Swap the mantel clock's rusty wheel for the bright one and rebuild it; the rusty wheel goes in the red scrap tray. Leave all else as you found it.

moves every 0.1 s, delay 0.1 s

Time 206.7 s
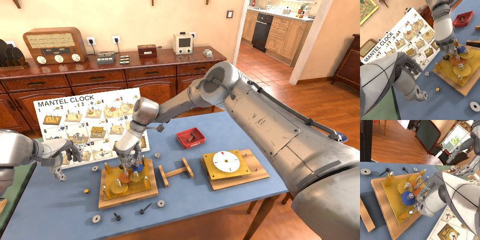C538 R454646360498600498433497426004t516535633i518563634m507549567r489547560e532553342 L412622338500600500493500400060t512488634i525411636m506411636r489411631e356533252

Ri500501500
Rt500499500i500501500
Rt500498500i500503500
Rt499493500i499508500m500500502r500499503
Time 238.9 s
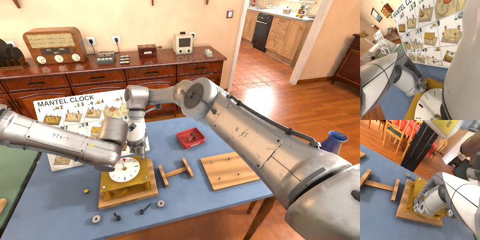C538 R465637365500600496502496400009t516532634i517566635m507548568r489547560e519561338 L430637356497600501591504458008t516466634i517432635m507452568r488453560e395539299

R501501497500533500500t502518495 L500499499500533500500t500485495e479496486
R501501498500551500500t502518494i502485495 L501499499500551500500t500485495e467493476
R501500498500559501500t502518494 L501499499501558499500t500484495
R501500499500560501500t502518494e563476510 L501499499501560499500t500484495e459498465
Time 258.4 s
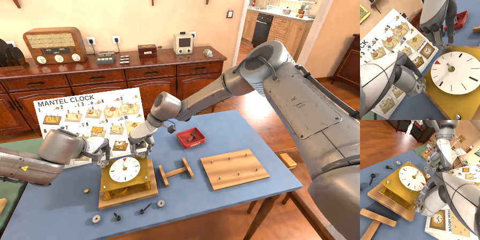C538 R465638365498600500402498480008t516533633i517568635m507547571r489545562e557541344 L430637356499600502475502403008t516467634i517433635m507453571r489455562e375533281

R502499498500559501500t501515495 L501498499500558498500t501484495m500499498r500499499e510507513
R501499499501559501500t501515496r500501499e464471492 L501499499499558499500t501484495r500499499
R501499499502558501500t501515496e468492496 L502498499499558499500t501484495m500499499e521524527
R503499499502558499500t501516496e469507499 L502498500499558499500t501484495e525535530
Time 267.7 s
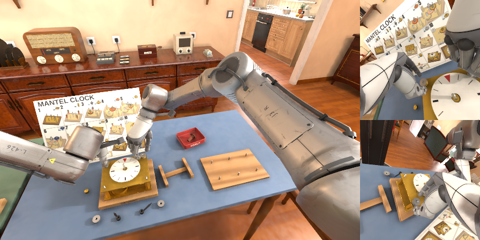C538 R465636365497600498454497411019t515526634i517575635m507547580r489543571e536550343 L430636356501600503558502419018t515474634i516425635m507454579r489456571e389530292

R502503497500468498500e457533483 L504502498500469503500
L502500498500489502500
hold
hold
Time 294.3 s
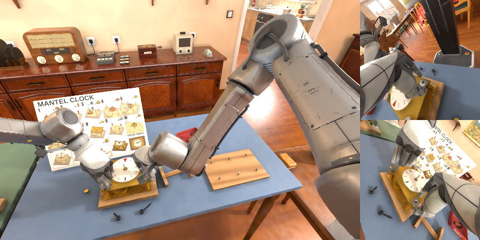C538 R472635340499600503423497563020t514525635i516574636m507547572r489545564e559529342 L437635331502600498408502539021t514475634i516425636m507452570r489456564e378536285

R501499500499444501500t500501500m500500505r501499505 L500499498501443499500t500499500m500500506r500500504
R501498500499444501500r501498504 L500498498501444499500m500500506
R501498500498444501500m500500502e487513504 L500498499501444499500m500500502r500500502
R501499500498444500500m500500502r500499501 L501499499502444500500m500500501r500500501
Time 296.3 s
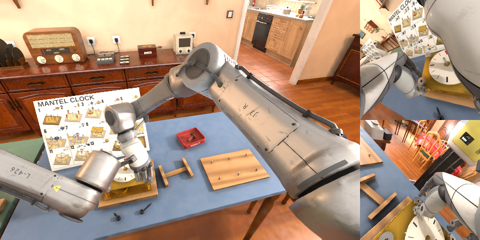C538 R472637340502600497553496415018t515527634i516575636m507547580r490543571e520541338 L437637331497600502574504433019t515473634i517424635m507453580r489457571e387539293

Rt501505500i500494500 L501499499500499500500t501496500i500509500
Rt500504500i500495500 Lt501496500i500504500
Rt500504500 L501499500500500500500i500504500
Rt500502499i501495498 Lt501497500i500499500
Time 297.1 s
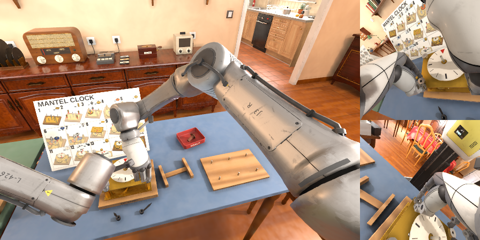C538 R472637339501600497533496406007t516534633i517568635m507547577r490543569e523541339 L437637331497600502558503418008t516467634i517432635m507453578r489457570e384538291

R502499500500562501500t501515496i502484495m500500497r500500497 L500499498500562499500t502483495i503516495m500500497r500500497e457496453
R502499500500563501500t501515496m500500497r500500497 L500499498500563499500t502482495m500500497r500500497
R502499500500562502500t501515496m500500497r500500497e557491504 L500499499501562499500t502482495m500500497r500500497
R502499500500562502500t501515496m500500497r500501497 L500499499501563499500t501482495m500500497r500499497
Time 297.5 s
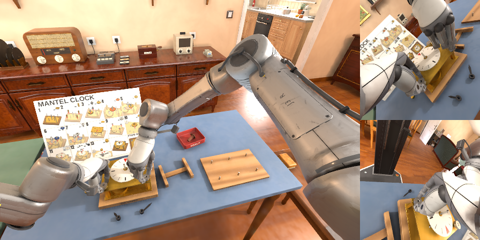C538 R472637340499600497448497415007t516533634i517567635m507547573r490543565e546539344 L437637332500600503474503403008t516467634i517434635m507453574r489457566e369536275

R502499500500562502500t501515495m500500497r500501497 L500499500500562499500t502482495m500500497r500499497
R502499500500562502500t502516495m500500497 L500499500499562499500t502483495m500500497r500499497
R502499500500562501500t502516495m500501497r500501498 L500499500499562499500t502482495m500500497e518503525
R502499500500562501500t502516495 L499499500499562499500t502482495m500499497r500499498
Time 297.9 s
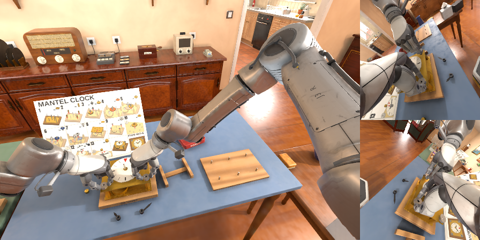C538 R472637340497600499401497486008t516533634i517567635m507547570r490544562e564533343 L437637332502600503409503459008t516468634i518434635m507453570r489456562e367531272

R501499499501562501500t502516495r499501499 L499499500498562500500t502482495
R501499499502562500500t502516495m500501499r499502499e475506503 L501499501499561500500t502482494m500499499r500498499e533519540
R501499499501562500500t502516495e459508503 L501499501499562501500t502484495
R501499499501562500500t502516495e448508501 L501500500499562501500
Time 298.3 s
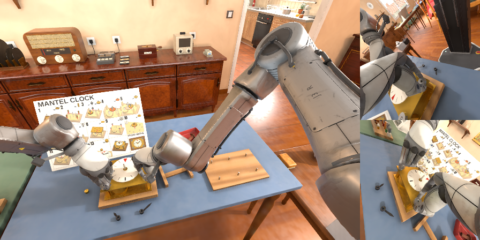C538 R471637340497600501427497568008t516533634i517567635m507548568r489546560e561533343 L437637331504600500411503545008t516467634i518433636m507452568r489454560e378536285

R501500499502562499500e439509498 L502499500499562502500
R501500499502562498500 L502499500499561502500t502484495
R500499498501558498500e448512493 L502499500499558502500t502483495
R501499498501537498500 L502499500499537501500
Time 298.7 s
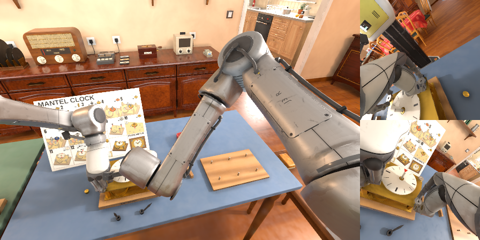C538 R472638340499600503506497600009t516532634i517566635m507549567r489547560e540537343 L437638331502600498477503597008t516467634i518433636m507452568r489453560e396538299

L502499500499515501500
hold
hold
R501499499501502500500t502513497i501489497 L502499499500502501500t502488497i501513496
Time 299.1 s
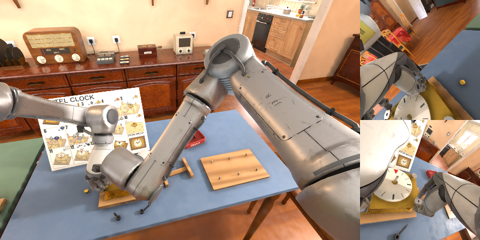C538 R472637339501600503527497596009t516532634i517566635m507549567r489547560e532538341 L437637331501600496500504600008t516466634i518433636m507452568r489453560e403537303

R501499499500500500500t500504499i500496499 L502498499500499501500t500496499i500504499
R501496500500478500500t500499500i500501500 L502496499501478500500t500501500i500499500
R501493500500454500500e539486506 L501493499501454500500
R501492499500441500500e553484506 L500492499500441500500t500501500
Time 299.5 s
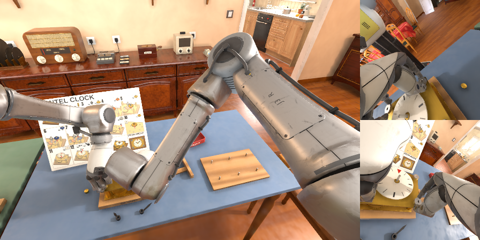C538 R472636340500600504508496600012t515530634i517567635m507549567r489547560e534538341 L437636331500600497481503598010t515468634i517431636m507452568r489453560e402537302

R502494498500438501500t500500499i500501500e560487504 L500494499500437499500i500500499
R502497499500437501500t500498500i500503500e560492501 L500497499501437499500t500503500i500497500m500500502r500501502
R502498499499437501500t499495500i499507500m500500502r500498504 L499498499501437499500t499506500i499493500m500501506r500502505
R502498500499437501500m500498508r500499505e543497497 L499499498501437498500m500500506r500503507
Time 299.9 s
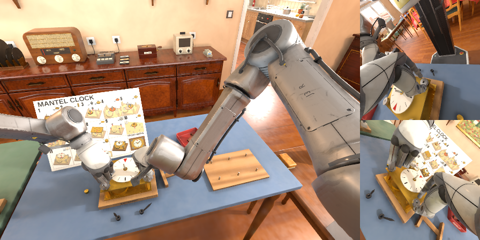C538 R471635339499600503429497570014t515529634i517569635m507549567r489547560e555532343 L437635331501600498412502547013t515470634i517429635m507452569r489454562e383536290

R503498500499437501500m499498509r500499506 L499499498501437498500m499500507r500502507
R502499500499437501500i500502500m499498508r500499506 L500499498501438499500m499500506r500501505
R502499501499438501500r501499505 L500498498501438499500m500501504r500500503
R502499501498438500500r501498504 L501498498502438499500m500500502r500500502
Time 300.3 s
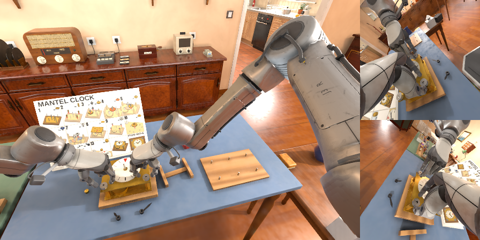C538 R472635340497600501401497488019t515526634i516575635m507546577r489545568e565530342 L437635332502600500408502461019t515474634i517424636m507453578r489457570e369532274

R502499501498438500500m500501502 L501498499502437500500m500500502
R501499500499438499500 L501499499502437500500e502511507
R500499500500437499500m500501502r500500501 L500500498501438501500
R499500499500437499500 L499502496500438501500
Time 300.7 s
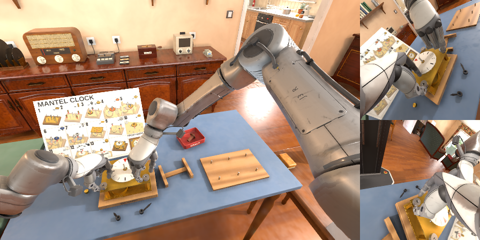C538 R472635340497600498447497416019t515526634i517576635m507547579r490543571e552533343 L437635332502600503473503404019t514474634i517424636m507453580r489457571e368529272

R500502499500438498500 L501503497500438501500e532518543
R500504499500438498500e442523490 L502505498500438502500e543517548
R500505499500442498500e449520488 L502505498500442503500e545516544
R501504499500463498500 L503504498500463503500e532512529
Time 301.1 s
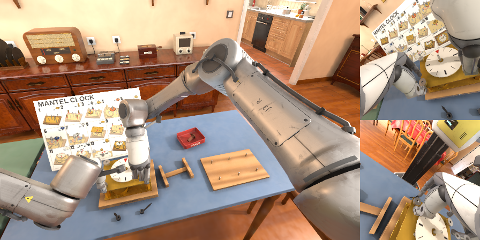C538 R472636340499600497532497405019t515526634i517576635m507547580r490543571e530540341 L437636332500600503557502418019t514474634i517424636m507453580r489457571e378537286

R501501499501485498500 L502501498500485503500
hold
hold
Ri500499500 Lt500498500i499502500
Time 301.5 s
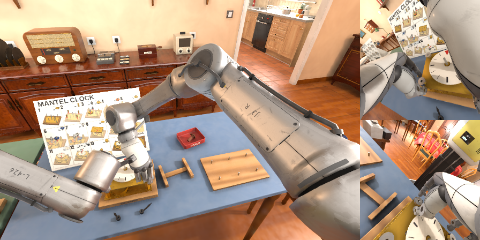C538 R472637340502600497552497415019t515526634i517576635m507547580r490543571e521542338 L437637331497600502574504433019t514474634i517424636m507453580r489457571e386540293

R501499499500500500500t501504500i500495500 Lt501495500i500505500
Rt501507500i500492500 L501499499500500500500i500506500
Rt500501500i500499500 L501499499t501496500i500506500
Rt500506499i500494498m500500499r500500499 Lt500496500i500506500
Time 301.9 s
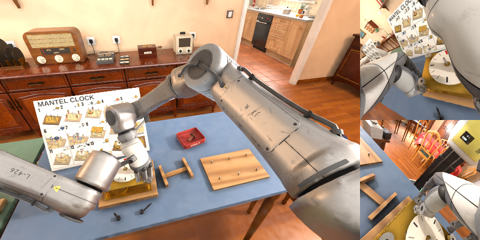C538 R472637339502600497552497415012t515530634i517570635m507547580r490543571e521542338 L437637331497600502574504433013t515470634i517429636m507453580r489457571e386540293

Rt500500501i500498500m500500501r499500500
Rt500502501i499497501 Lt500501500i500502499
R501499500500504500500t500499500i500501500m500500501 L501499499500504500500t500494498i501508497m500500499r500500499
R501499500500524500500t500506498i501495498m500500498r500500499 L501499500500524500500t501488496i502514495m500500496r500500497
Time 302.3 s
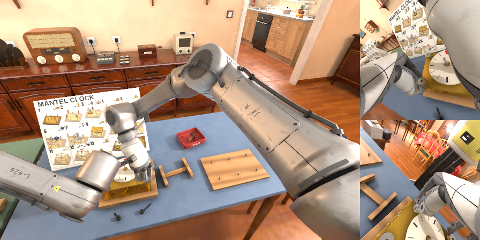C538 R472637340502600497552497414011t515531634i516569636m507547580r489543571e521542338 L437637331497600502574504432010t515469634i516431636m507453580r489457571e386540293

R501500499500546501500t501512496i502488496m500500496r501500497 L501500499500546500500t501483495i503517495e469492472
R502500499500558501500t501514496i502485496 L501499499500559500500t501484495m500500497r500500497
R502499499500562501500t501513496m500500497r500500497 L501499498500562499500t501484495m500500497r500500497e460490455
R502499500500562501500t501514496i502485495m500500497r500500497 L500499498500562499500t501484495m500500497r500500497e462498454
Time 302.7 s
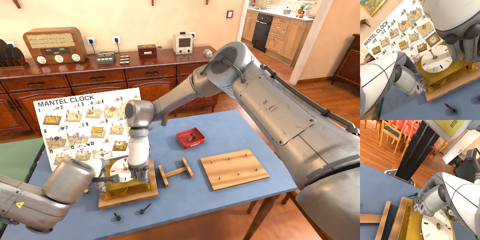C538 R472637340500600497490498401008t516534633i517568635m507547577r489543569e535542342 L437637332498600503518503402008t516468634i517434635m507453576r489457567e376537283

R502499500499562502500t501515496m500500497r500500497 L500499499500562499500t501484495m500500497r500500497
R502499500500562502500t501515496m500500497r500500497 L500499499500562498500t501484495m500500497r500499497
R502499500500562502500t501515496m500500497r500501497 L500499500500562498500t501484496m500500497r500499497
R501499500500562502500t501515496m500500497r500501497 L500499500499562499500t501484496m500500497r500499497e512494515
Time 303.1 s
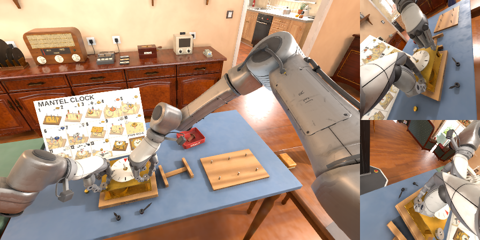C538 R472637340498600499417498445007t516534633i517568635m507547573r489544565e558538344 L437637332501600503435503424008t516467634i517434635m507453572r489456563e365534270

R501499500500563502500t501515496m500500497r500501497 L500499500499562499500t501484496m500500497r500499498e520500527
R501499500501562501500t501515496m500500497 L499500500498562500500t502482495i502513495m500499497
R501499499501562501500t501515495m500501497r500501498 L500499500499562499500t502483495i502514495r500498499e529517538
R501499499501562500500t501516495 L500499500499562500500t502483495e532523539
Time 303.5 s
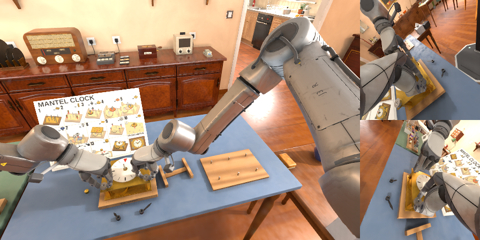C538 R471638340497600500405497530008t516533634i517568635m507547569r489545561e563531342 L437638331503600501400503503009t516468634i517434635m507452568r489455561e372533278

R500499500501561500500t501516495m500501499r500502499e458505501 L500500500499562501500t502484495
R500499500502562499500t501516495 L501500501499562501500t502484495i502515495
R501499499502561499500t501516495i501488496e443509497 L502499501499561502500t501485495
R501499499502561499500t501517495e441507493 L502499501499562502500t501485495
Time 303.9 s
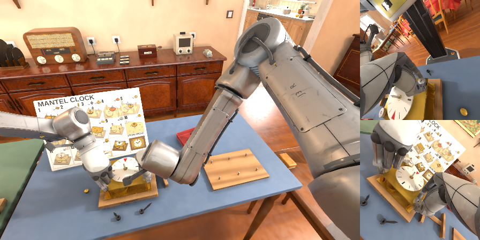C538 R472637340498600502463497593009t516532634i517567634m507548568r489547560e549531342 L437637331503600498438503579008t516467634i517433635m507452568r489453560e386539293

R501499499501558498500t502517495 L502499500499558502500t502485495
R501499498501537498500t502517495 L502499500499537502500t502485496i503516495
R501499499501515498500t502517495 L502499500499515502500t502485496
R501499499t501514496i501490497 L502499500500503501500t502485496
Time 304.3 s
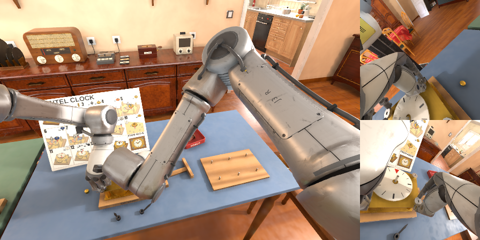C538 R472638339500600503527497596009t516533634i517567634m507548568r489547560e531535340 L437638331500600497499503600008t516467634i517433635m507452568r489453560e402538302

Rt502516496i502489497 Lt501485495
Rt501513496i501491497 Lt501489497i501513496
R501499500500501500500t500504499i500496499 L502499500500502500500t500496499i500504499
R501499500500498500500t500499500i500500499 L502499500500499500500t500501500i500499500
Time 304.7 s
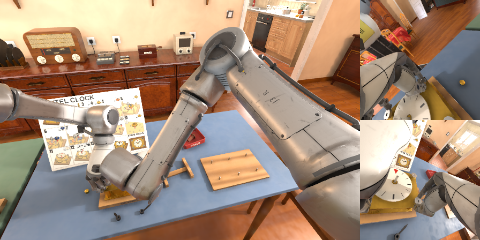C538 R472637339501600503528496596009t516533634i517567635m507548568r489547560e530535340 L437638331500600497500503600008t516467634i517433635m507452568r489453560e403538303

R501496500500478500500i500501500e514492502 L501496499500478500500
R501493500500454501500t500499500e536485505 L501493499500454500500t500501500
R501492499500441501500i500501500e553486507 L500493499501441500500t500501500i500500499
R502494498500438501500t500499499i500503500e561491506 L500495499501438500500t499503500i500498500
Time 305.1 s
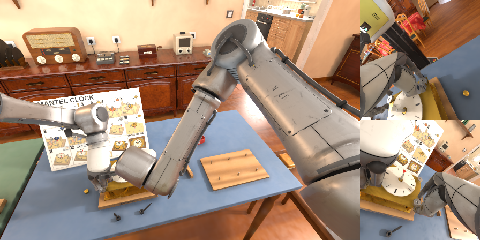C538 R472636340500600504487496599013t515529634i517568635m507548568r489547560e535531340 L437636331501600497460503592011t516468634i517430636m507452568r489453560e397538300

R502497498499437501500t500497499e561496503 L500496499500437499500t499506500i500493500m500501503r500501503
R502498498499437501500t500497500i500504501m500499505r500498505 L500497498500437498500t499505500i499494500m500502507r500501506
R502499499499436501500t500497501i500504501m500498508r500497507 L500498498501437499500m500502508r500501506
R502499499499436501500m500499509r500497507 L500498498502438499500m500500507r500501506
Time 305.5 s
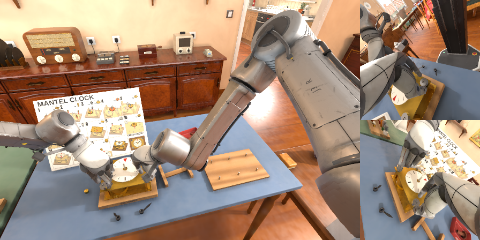C538 R471635339498600503415497553016t515527634i517572635m507547570r489545563e557528341 L437635331502600498404502527018t515473634i517425635m507453573r489454565e378536285

R502499500499437501500r500499506 L500498498502438499500m500500503r500502505
R502499500499437501500i499501500m500501504 L500499498501438499500m500500502r500502504
R502499500498437500500r500500503e482520506 L501499499501437499500m500500502
R502499500498438500500m500500502 L502498499502438499500m500500502
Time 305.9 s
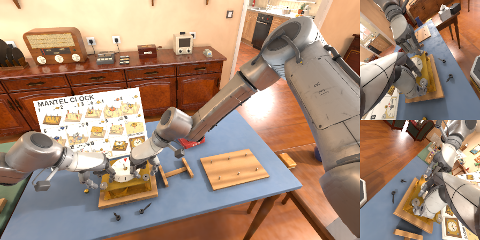C538 R472635340497600501406497466019t514526634i516575635m507547578r489544570e564530342 L437635332502600501419502442019t515474634i516424635m507454577r489457571e368530272

R502500500499438499500 L502498499503438500500m500499502e501510506
R501500500499437499500 L500499498502437501500e501530513
R500501499499437499500 L498502495500438501500
R499502498500437499500 L500504496500438501500e529525541
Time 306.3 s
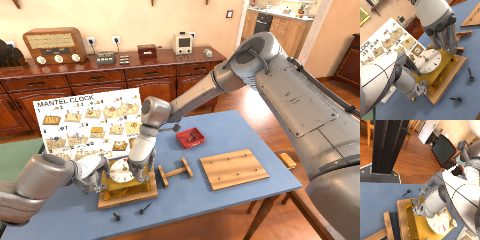C538 R472635340498600497466497406019t514526634i516575635m507547580r489543571e548538344 L437635332501600503494503400019t515474634i516424635m507453580r489457571e368533273

R500504498500437498500e433511486 L502506498500438502500e542519549
R501506499500441498500e439508483 L503506499500442503500e545517546
R501503499500462498500 L503503498500463503500
L502500498500485502500
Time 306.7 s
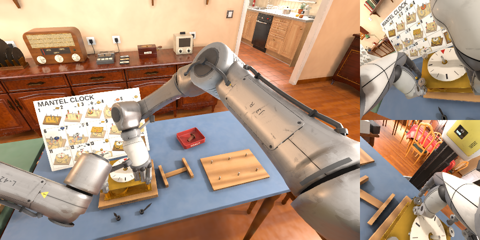C538 R472637339500600496547497412019t514526634i516575635m507547580r489543571e525541339 L437637331499600502570502428019t515474634i516424635m507453580r489457571e381541289

R501499498501497499500 L502499498
R501499499
Rt500503500i500498500 Li500501500
Rt501506500i500495500 Lt501496500i500505500
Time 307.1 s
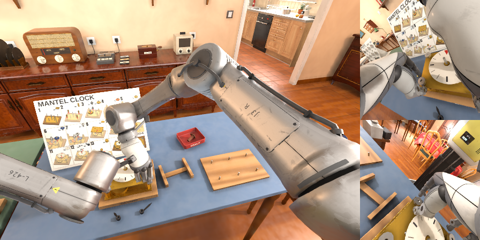C538 R472637340501600497552497415019t514526634i516575635m507547580r489543571e521542338 L437637331498600502574503432019t515474634i516424635m507453580r489457571e384542292

Ri500495500 Lt501493500i500508500
Rt501505500i500494500 Lt501495500i500505500
Rt501504500i501495500 Li500505500
Rt500504499i501495499 Lt500498500i500504500
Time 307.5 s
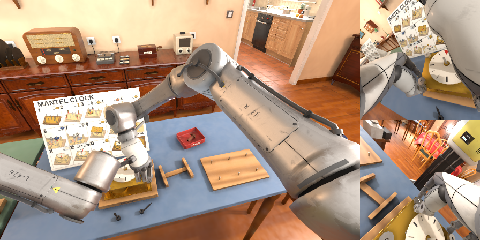C538 R472637340502600497552497415010t515532634i516570636m507547580r489543571e521542338 L437637331498600502574503432011t515469634i516430635m507453580r489457571e385542292

Rt501510497i502489497m500500497r500500497 Li500501500
Rt501516495i502484495 Lt500497501
R501499499500504500500t501515495i502484494m500500496r500500497 L501499499500504500500t500497499i501506498
R502499499500524500500t501516495i502482494m500500497r500500497 L501499500500524500500t501491497i502513496m500500497r500499498e486495487
R502499499500546500500t501516495m500500497r500500497 L500499500500546500500t501485495i503519494r500500497
